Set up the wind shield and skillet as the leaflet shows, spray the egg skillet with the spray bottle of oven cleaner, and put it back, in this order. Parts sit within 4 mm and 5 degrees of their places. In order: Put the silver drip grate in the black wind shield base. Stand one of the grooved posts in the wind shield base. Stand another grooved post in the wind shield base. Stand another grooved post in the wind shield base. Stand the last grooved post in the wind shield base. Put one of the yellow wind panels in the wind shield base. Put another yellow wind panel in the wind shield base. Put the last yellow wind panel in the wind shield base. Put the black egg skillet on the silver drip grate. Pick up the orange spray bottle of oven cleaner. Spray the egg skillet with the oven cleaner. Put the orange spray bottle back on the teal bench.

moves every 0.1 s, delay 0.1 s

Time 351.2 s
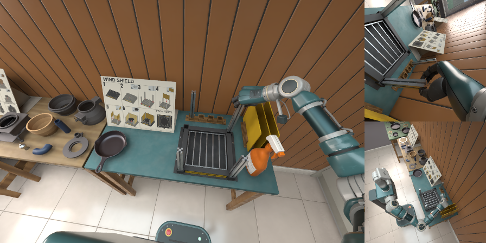C552 R567622369506587549401499514018t515529624i524562625m506562626r490543556l478541551e604589266

R499500499
R499502499
R498503499
R498503499
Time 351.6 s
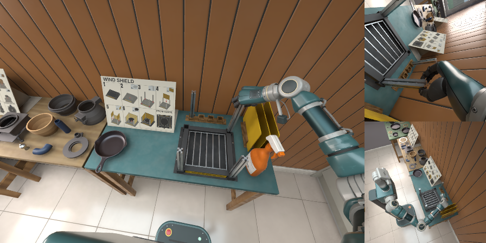C552 R567623369506587549401499514018t515529624i524562625m506562626r490543556l478541551e603589266

R499503499
R499504499
hold
hold
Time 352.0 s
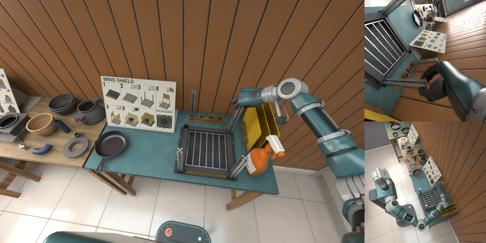C552 R567625369506587549401499514018t515529624i524562625m506562626r490543556l478541551e603590266

hold
R498508499e499500501
R498518499500499499500
R499519499
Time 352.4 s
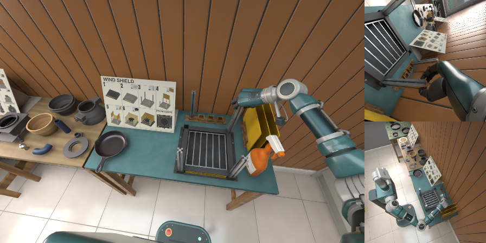C552 R567628370506587549401499514018t515529624i524562625m506562626r490543556l478541551e603591266

R499513499
R499506498
hold
hold
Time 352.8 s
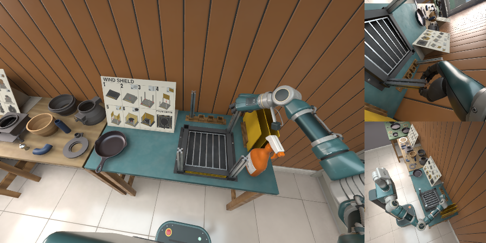C552 R567632370506587549401500513018t515529624i524562625m506562626r490543556l478541551e602592266

hold
Rt502519494i498491497m500490496
Rt500507499i499497499m500496499
R499500499t500499500i500501500m500501500
Rt500499500i501501500m500501500
Rt500499500i501502500m500502500
R498500499t500498500i500502500m500502500
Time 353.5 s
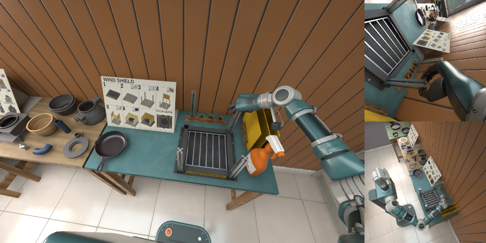C552 R567633370506587549401500513022t514527625i524564625m506564626r490543556l478541551e602592266

Rt500495500i500506500m500507500r500499501l500499501
Rt501492499i500508500m500509499r500497503l501498503
Rt501495500r500498506l500498505
R499499499
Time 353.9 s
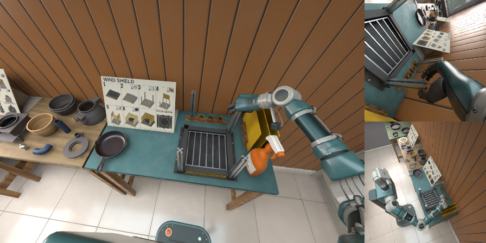C552 R567633370506587549401500513037t515520624i524572625m506573625r490540559l479539554e602592266

Rm500501500r500500503
Rr500500502l501500502
R499497499r500500502
R499486499r500500502l501500502
R496473501r500500502l500500502
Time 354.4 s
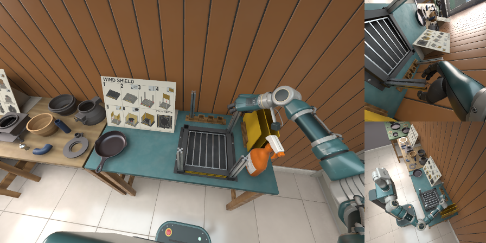C552 R567632369506587549401500513038t515520625i524573625m506574625r490540563l479539557e602591266

R484469507r500500502
R471473515
R459484522l500500501
R452494526501501500500
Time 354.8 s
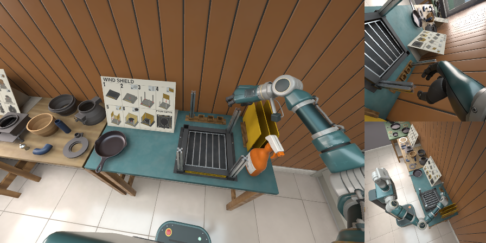C552 R559621374506587549401500513038t515520625i524573625m506574625r490540566l479539559e598589275

R450499527
R451498527e469497532
R451498527501501499500
R451499526
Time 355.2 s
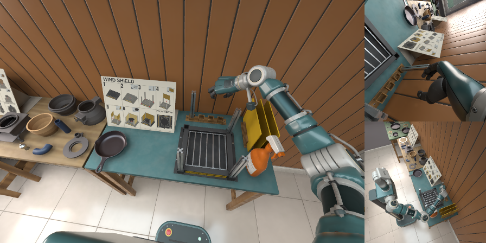C552 R539620386507587549401500514038t515520625i524573625m506574625r490540566l478539560e585588288

R450499526
R453499525
R461502520
R472505514
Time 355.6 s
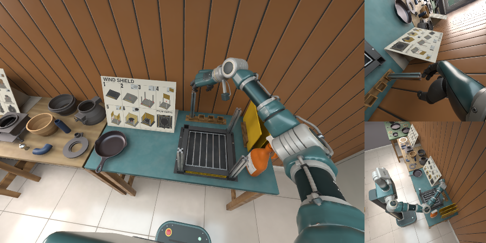C552 R520620397507587549401500515038t515520625i524573625m506574625r490540566l478539560e569585298

R486507507
R495507501
R499505498
hold
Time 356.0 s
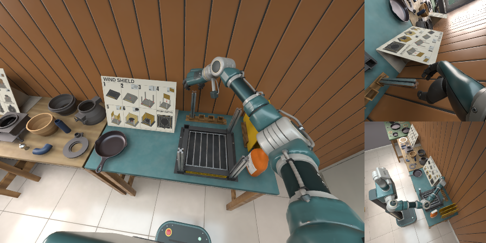C552 R515623400507587550401500515038t515520625i524573625m506574625r490540566l478539560e565586300

hold
hold
R499508499500501499500
R500516500
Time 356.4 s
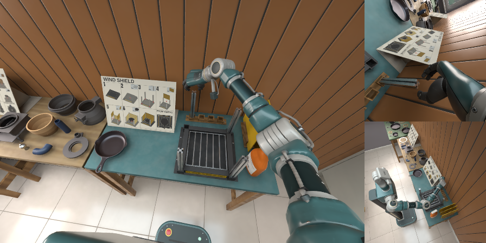C552 R515624400508586550401501515038t515520625i524573625m506574625r490540566l478539560e564586300

R499520499
R499517499
R499511498
hold
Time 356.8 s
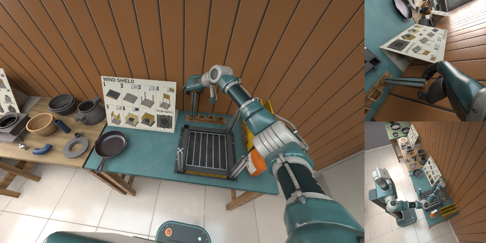C552 R515632400509587549401501516038t515520625i524573625m506574625r490540566l478539560e563589299

R498499499
hold
Rt500504500i500497500m500497500
Rt500509500i500491500m500491500
Rt500512500i500488500m500488500
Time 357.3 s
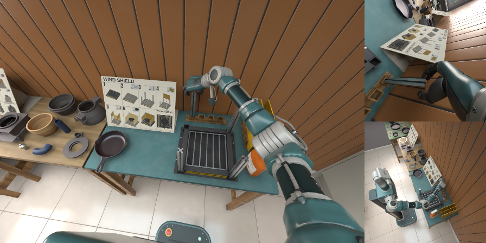C552 R515632401509586550401501516031t515524625i524570625m506570626r490540566l478539560e563589299

Rt500504499i499498499m500498499
Rt501513496i499495498m500495497r500500498l501500498
Rt502522492i498490497m500491496r500500497
Rt502527490i498486496m500487495l501500497
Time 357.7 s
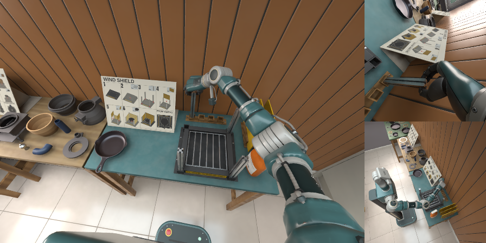C552 R515632401509586549401501516019t516531624i524565625m506565624r490540564l479539558e563589299

Rt502525491i498486496r500500497
Rm499488495r500500497l501500497
Rr500500497
Rr500500497l500500498
R499497498t502525490r500500497l500500498
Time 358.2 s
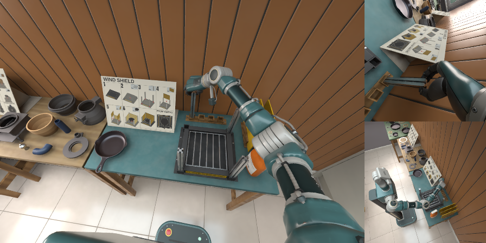C552 R515632401509586549401501516018t515531624i523564625m506564624r490540560l480539555e563589299

R499487498
R498474498r500501498l500501498
R495462493e511484503
R492460484e516487500
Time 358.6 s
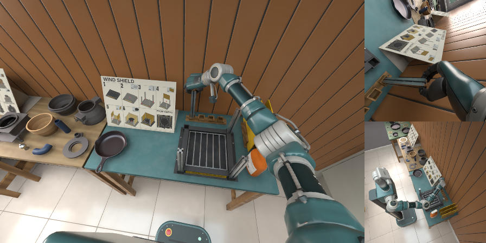C552 R515625400509586550401501516018t515531624i523564625m506564624r491541558l479540552e566586299

R487472470r499501499l500501499
R482489458
R481498455
R483500460r500502499l500501500
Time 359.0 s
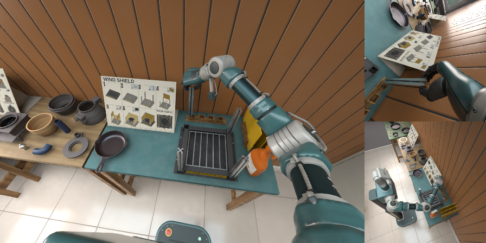C552 R509616387509586550401501516018t515531624i523564625m506564624r490542556l478541551e575588295

R488505474
R493509487
R497509496
R498507499
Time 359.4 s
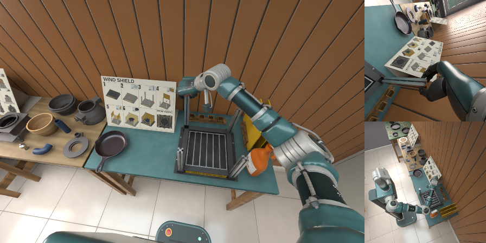C552 R505618378509586550401501516018t515532624i523564625m506564624r490543556l478542551e577591292

R499504499
hold
hold
Rt501524491
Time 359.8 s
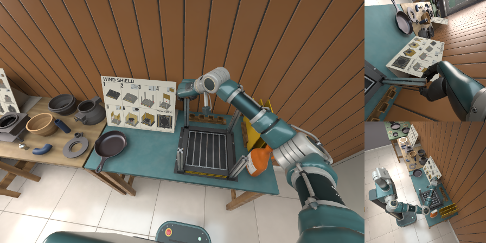C552 R505620378509586550401501516018t515532624i523564625m506564624r490543556l478542551e576591291

hold
R499501498501501501500
R500503496501503501500
R500504495501503501500
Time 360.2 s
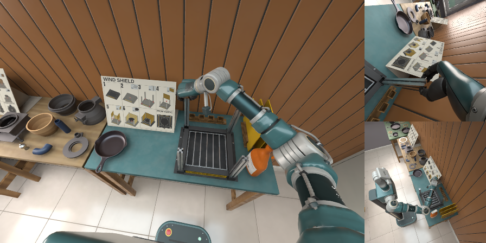C552 R506620378508586550401500517018t515531624i523564625m506564624r490543556l478542551e577592290

R500503496501503501500
hold
hold
hold
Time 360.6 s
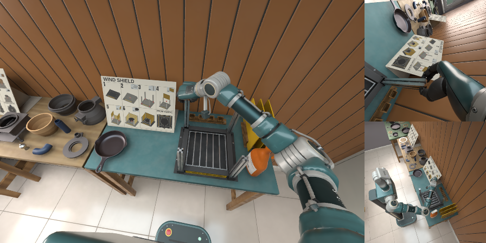C552 R506622377509586550402499520018t515531624i523564625m506564625r490543556l478542551e578594289

hold
R499500500499497499500
R499500502498495499500
hold
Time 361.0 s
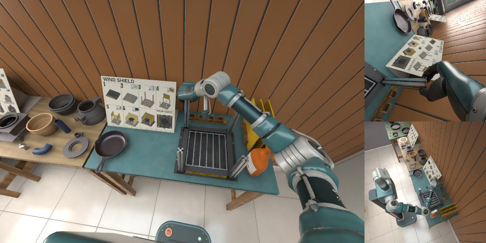C552 R506622377509586550402500517018t515531624i523564625m506564625r490543556l478542551e577593290

hold
hold
R498500498
R498501498
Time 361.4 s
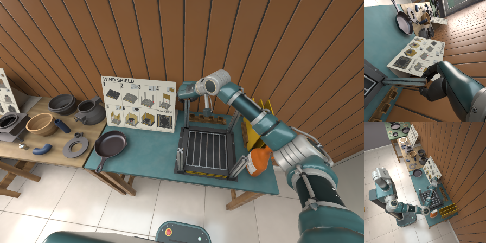C552 R506622378508587549401500516018t515531624i523564625m506564625r490543556l478542551e577593290

R498503498
R498504499
R498504499
R498503499
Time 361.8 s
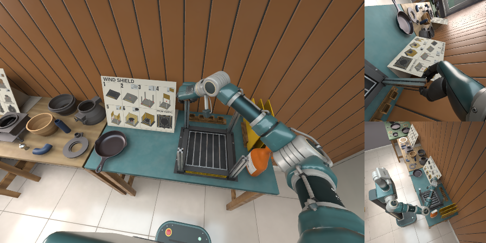C552 R506624378508587549401500516018t515531624i523564625m506564625r490543556l478542551e577593290

R499502498
hold
hold
hold
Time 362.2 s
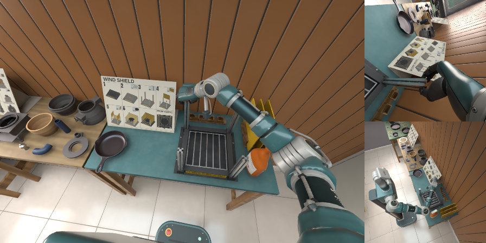C552 R506625377508587549401500516018t515531624i523564625m506564625r490543556l478542551e577594290

R499509499
R500518500500500501500
R500520499
R499513499
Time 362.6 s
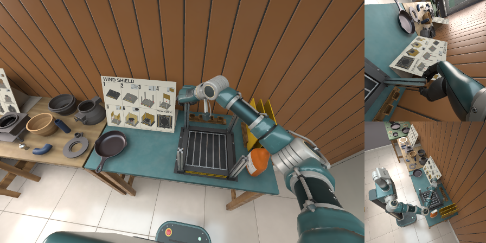C552 R506630378507587549401499516018t515531624i523564625m506564625r490543556l478542551e576596289

hold
R499501499
R499499499
hold
Rt500518494i499490497m500490496
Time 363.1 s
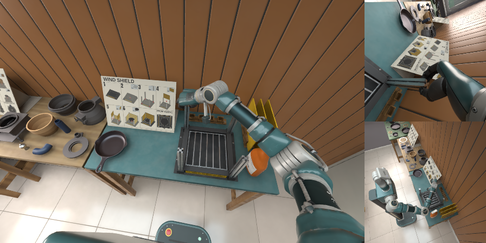C552 R506632378507587549401499516018t515531624i523564625m506565625r490543556l478542551e576597288

Rt500506498i500497499m500497499
Rt500499500i500501500m500501500
Rt500499500i500502500
R499500499t500499500i500502500m500502500
Rt500498500i500502500m500502500
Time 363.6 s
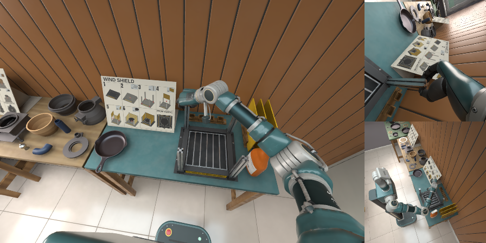C552 R506632378507587549401499516023t515529624i524566625m506567625r490543556l478542551e576597288

Rt500493500i500505500m500506500r500499501l500499501
Rt500492500i500506500m500507500r500499502l500500503
Rr500498506l501498505
Rm500501500r500499504l500499503
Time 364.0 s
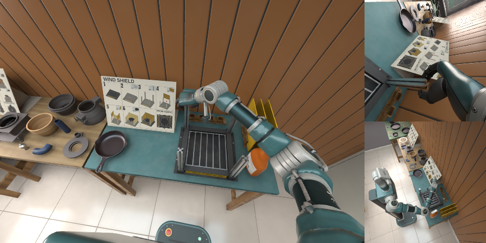C552 R506632378507587549401499516036t515521624i524572625m506574625r490542559l478541554e576597288

R498497499r500499506l501498504
R498486499r500499505
R501475499m501500500r500499503l501499503
R514470498r500500502
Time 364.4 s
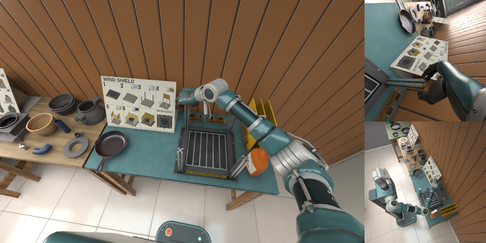C552 R506627378507587549401499516037t515521624i524573625m506573625r490540565l479539558e577595289

R525474496
R521484496l500500501
R508494498
R498500499500500499500
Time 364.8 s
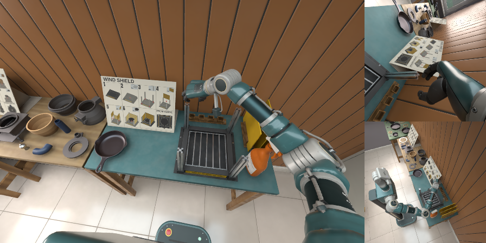C552 R514620377507587549401499516037t515521624i524573625m507573625r490540566l479539559e582592288

hold
hold
R521499496t500502500i500498500m500498500e514495492
R544499494t500508500i500492500m500492500
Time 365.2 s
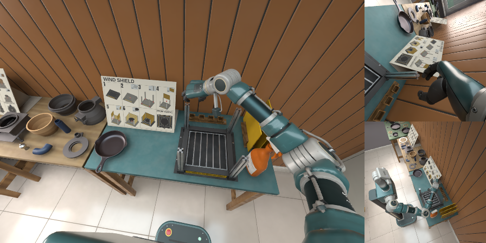C552 R517620376507587549401500516037t515521624i524573625m507573625r490541566l479539560e584591286

R556499494t501502500i500499500m500499500
R554500494t501511498i499495499m499496499r500500498l500501499
R552499494501500499500t500502500i500496500m500497500r500499500l500501500
R551500494t500502501i500496501r500500501
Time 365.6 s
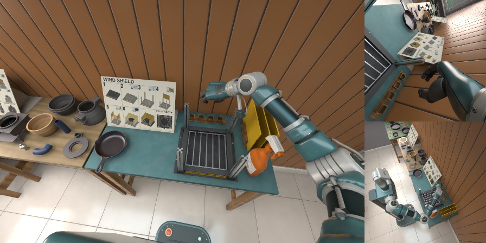C552 R539620374508586550401499516022t515530623i523566625m506567624r490540565l478539559e595590277

R551500494t500500501i501497500m500497501r500500501l500500501
R553499494t500504499i500497499m500498499
R553500494500500499500t501516495i499491497m499492497r500500497l501500498
R552500494t500501500i500499500m500499500r499500500l501500500
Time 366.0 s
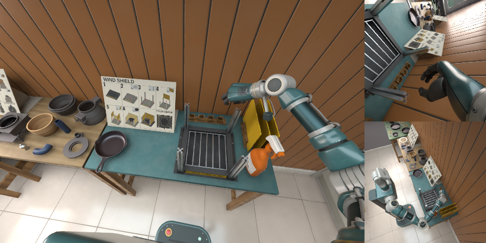C552 R562620372508586550401500516013t515534623i523561624m506562624r490540565l479539559e603588269

R552499494t501507498i499497499m500497499r500500499l500500499
R552499494t499492503i501505502m500503502r500500502l500500501e511491489
R552500494500500499500r500500501
R552499494i501503501
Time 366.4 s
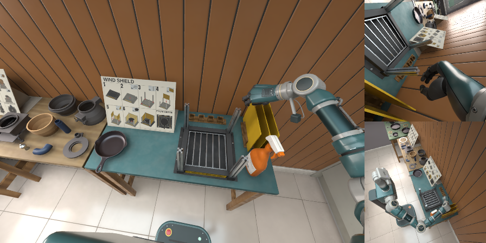C552 R584620370508586551401500516015t515533624i524563625m506562625r490540566l479539559e607584264

R552499494
R551501494501500499500
R546509494
R537518495
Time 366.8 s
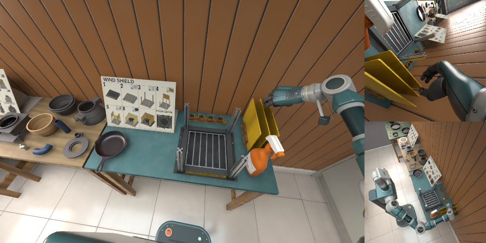C552 R606622367509585552401501515018t515530625i524563625m506563625r490540566l479539560e609583263

R520524497
R506523498
R499518498
R498511498
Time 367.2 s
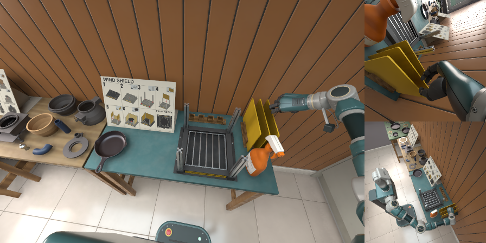C552 R612631366509585551401501515018t515530625i524563625m506563625r490540566l479539560e607585264

R498506499
hold
hold
hold
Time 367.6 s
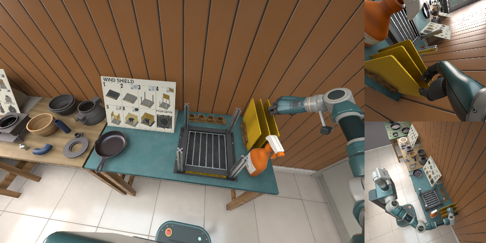C552 R612633367509585551401501515018t515530625i524563625m506563625r490540566l479539560e606586264

R500505499
R501512500
R500517500
R499517500
R498517499500500500500
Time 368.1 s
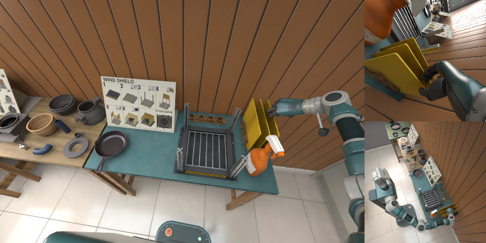C552 R612638367509585551401501515018t515530625i524563625m506563625r490540566l479539560e604588266

R499514498
R498509498
hold
R499499499500500500500
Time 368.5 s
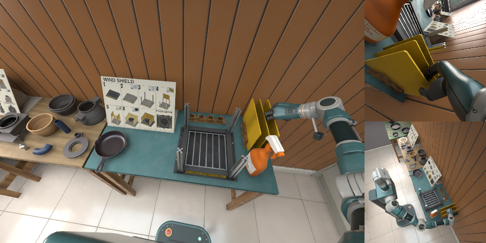C552 R612644367509585551401501515018t515530625i524563625m506563625r490540566l479539560e603590267

hold
hold
Rt500504500i500498500m500497500
Rt500506500i500495500m500495500
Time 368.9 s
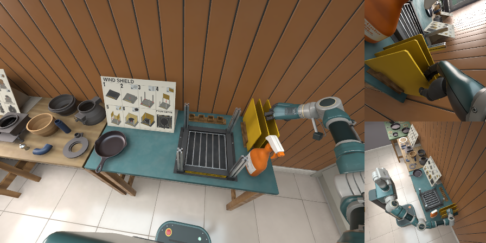C552 R613644367509586551401501515018t515530625i524563625m506563625r490540566l479539560e602589268

Rt500506500
Rt500506500i500495500m500495500
Rt500506500i500495500m500495500
Rt500505500i500495500m500495500
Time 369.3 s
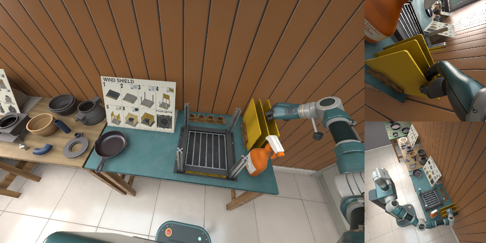C552 R613644367509585551401501515005t515537625i524557625m506557625r490540566l479539560e602589268

Ri500495500m500497500
Rt501505498i499499499m500498499
Rt501511496i499497498m500496497r500500498l500500499
Rt502516494i498495497m500494496r500500497l500500497
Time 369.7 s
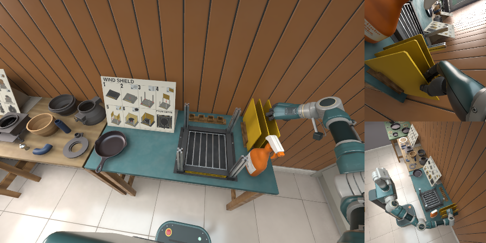C552 R613643367509585551401501515001t515539625i524555626m506555626r490540566l479539560e603589268

Rt502516494i498493497m500493496l501500497
R498496498r500500497e502496502
R498484498m499493497r500500497l501501498
R498469499i499493498l500500498
